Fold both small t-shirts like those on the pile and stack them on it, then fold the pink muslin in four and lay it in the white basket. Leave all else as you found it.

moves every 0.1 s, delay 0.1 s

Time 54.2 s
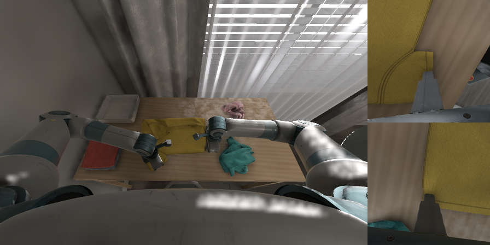C557 R532679313500600500496500600000e616611302 L462679293500600499553500415000e379603310 E500557

L499501500
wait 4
R500498499 L500498500
R500494499501500500530 L499494500501499500530
R501494500503500500500 L499494501503499501500
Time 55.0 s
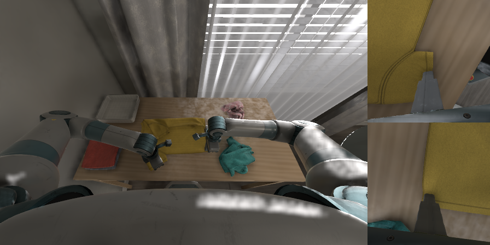C557 R532679313500600500496500600000e616611302 L462679293500600500553500416002e380603310 E500557

R501494500505499501500 L499495501505499503500
R500498499505499501500 L500498500505499503500
R500501499 L500501499
R500502499501500500500
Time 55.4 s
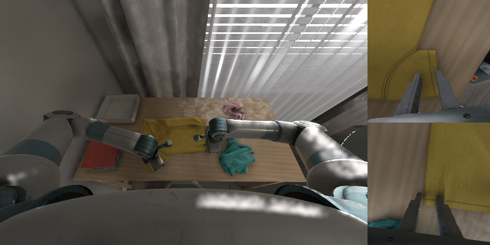C557 R532678313499600505495495600030e617611301 L462678294497600504554505416030e381604310 E500557

hold
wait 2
R500499500
R500500501 L500501499
R499501502 L500502500
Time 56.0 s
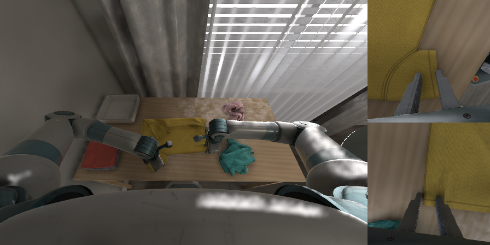C557 R532678313499600505495495600030e617611301 L462678294497600505555506416030e382604310 E500557

R499503501
R500503500 L500502500
R500503499 L500501499
R500502499
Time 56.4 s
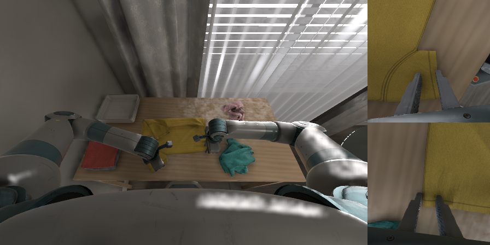C557 R532679314499600505495495600030e617611301 L462679294497600505555506416030e382605310 E500557

R500503499 L500501499
R500502500500500500496 L499501500500500500494
R500502501 L499501501
R500502502500500500494 L498501502500500500496
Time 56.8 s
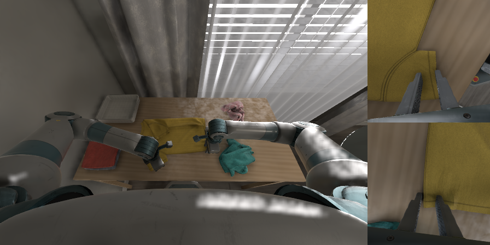C557 R532680314499600506495494600026e617612301 L462679294497600505555505416024e382605310 E500557

R500502502 L498501503
R500501502500500500495 L498501503501500500495
R500501503 L498501503
R500501502499500500495 L498501502500500500496
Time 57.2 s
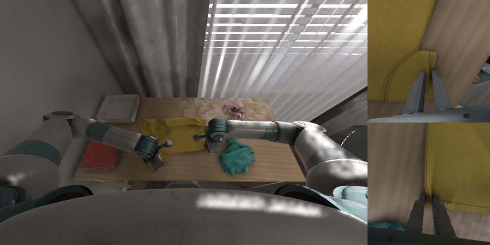C557 R532680315499600506495494600016e617611301 L461679295497600505554505416015e381604310 E500557

R500502503 L498501502500500500500
R500502502500500500497 L497501502500500500497
R500501503 L497501503
R500501502500500500495 L498501503500500500495
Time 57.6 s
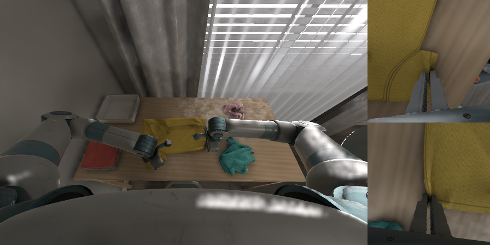C557 R532680316499600505495495600007e616611301 L461679295498600505554505416008e380603310 E500557

hold
R500502500 L499502501
hold
hold
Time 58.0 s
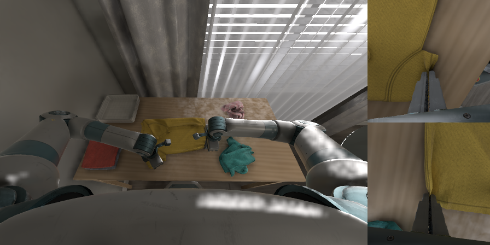C557 R532680317499600505495495600003e616611302 L460679296498600504554505416004e379603310 E500557

L499501500
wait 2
R500500500499500500500 L499496500
R500497500498501500500 L499490501499501500500
R500494501496501499500 L500482503497502499500
R500491501495501499500 L500475505496504498500
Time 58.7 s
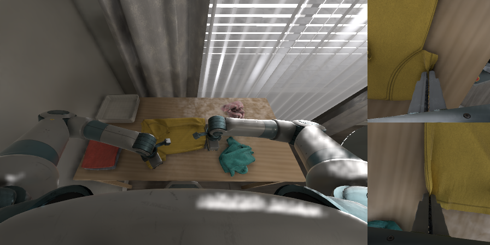C557 R532679317499600504495496600003e616611302 L460677296498600504554504416004e379602310 E500557

R500489502494500499500 L500472508495505498500
R500489503495500500500 L500472511495507499500
R500490505494500500500 L500474514495509500500
R500491505494500500500 L500476517495510500500
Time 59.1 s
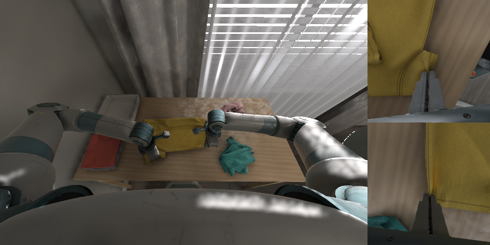C557 R532675318500600497496503600003e615608305 L460667300500600497547498412004e377593313 E500557

R500492506493501500500 L500478519494511499500e498470512
R500492507492501500500 L499480521493512499500
R500493508492501500500 L500482522493513499500
R500494508492500500500 L500484523493513498500
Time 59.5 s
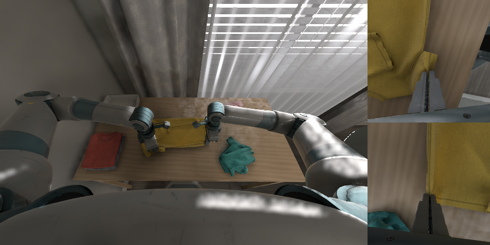C557 R532673320500599488497512599003e615606307 L460661307500600491536492407004e376585316 E500557

R500494508493500500500 L500486524493514498500
R500495508493500500500 L499488525493514497500
R500495508493501500500 L499489526494514497500
R500496508492501500500 L499492526494514497500
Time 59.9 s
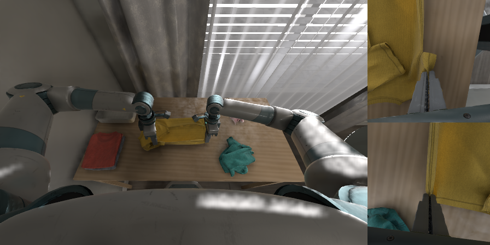C557 R532671323500598478497522598003e612604310 L460656316500598481517481403004e376577319 E500557

R500497509493501500500 L499494526494515497500
R499498509493500500500 L499496526494515497500
R499498509493500500500 L499498526494515497500
R499498508493500500500 L499499526495514496500
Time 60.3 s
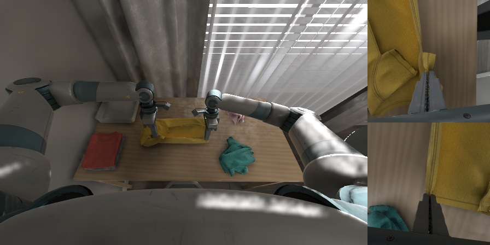C557 R532671326500596470497530596003e610603311 L459654325500597474501474403004e378575321 E500557

R500499508493501499500 L500501525495514496500
R500500508493501499500 L499503525494514495500
R500501508493500500500 L499505525494514495500
R500501508492500500500 L499507525494514495500
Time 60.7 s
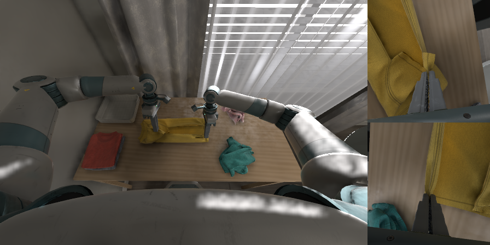C557 R532671330500592461498539592003e606603315 L459656335500594466481467408004e383576324 E500557

R500502508492500500500 L500510525494513495500
R500503508492500500500 L500512523493512495500
R500504508492501500500 L499515522493511495500
R500504507492501500500 L499517520493511495500
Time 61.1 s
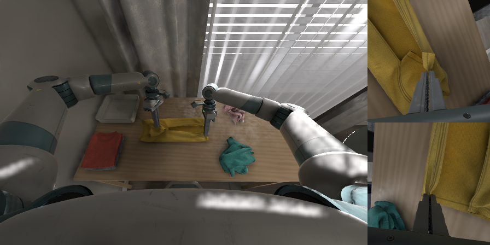C557 R532672332500588453498547588003e603603316 L459659342500591459467461414004e388578326 E500557

R500505505491500499500e481499510 L499520518493510496500
R500506505491500499500e482496511 L500522516493509496500
R500507503491500500500e481496511 L499524512492507497500
R500508503491500500500e482497509 L499525509492505497500
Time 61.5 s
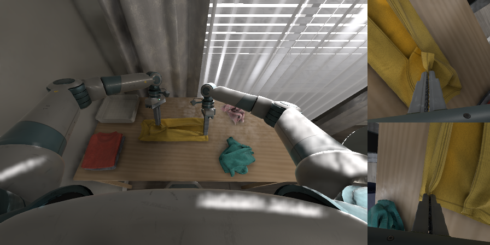C557 R532674335500582442499558582003e596603320 L459667349499586449455454423004e399584329 E500557

R500507501493500500500e483499507 L499522505494503498500
R500505500494500500500 L500517502496502499500
R500502499 L500510500
hold
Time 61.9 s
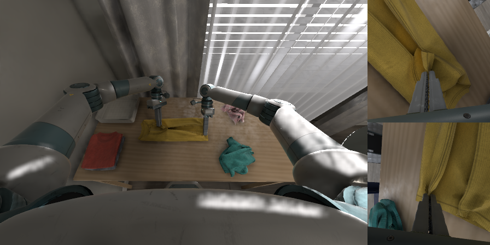C557 R532677335499577436499564577003e592603321 L459674351499583444452450428004e405589330 E500557

L500501499500500500500
L500499499
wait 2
R500499502 L500500501
R500499504500500500510 L499500502499500500510
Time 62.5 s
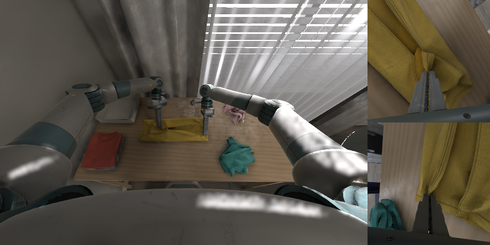C557 R532677335499577436499564577003e591603321 L459675351499583444452450428004e405589330 E500557

R500498503 L498499501
R500497499 L497498498
R500497497
L499498497
